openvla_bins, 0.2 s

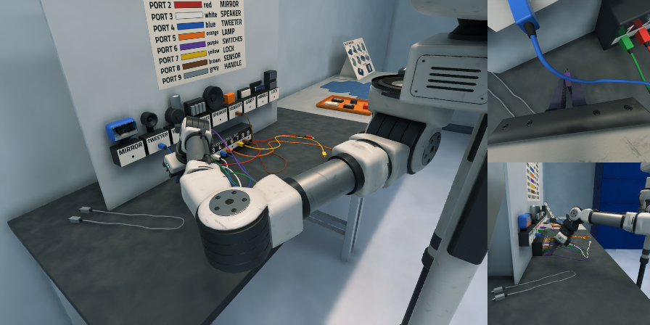R -194 45 857, -34 54 77, 75 -33 57, 12. Base. Camera 497, -4 -88 -47

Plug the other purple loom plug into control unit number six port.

128 127 128 128 128 128 0 128 128 128
